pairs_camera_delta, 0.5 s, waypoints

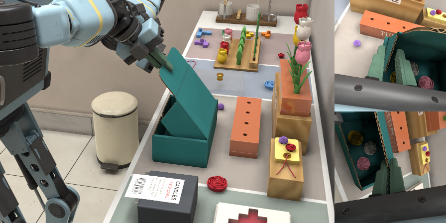R -2 -108 1091, 65 58 49, 76 -46 -46, 2. L 38 -107 1235, 86 51 9, -20 48 -85, 18. Base. Camera 1547, 0 -86 -51

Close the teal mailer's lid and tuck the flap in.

R: position x=+0 y=+0 z=+0 rotation rx=+0.2 ry=+0.1 rz=-0.1 grip=-2 | L: position x=+12 y=-55 z=+4 rotation rx=+10.3 ry=-2.5 rz=+22.2 grip=-18
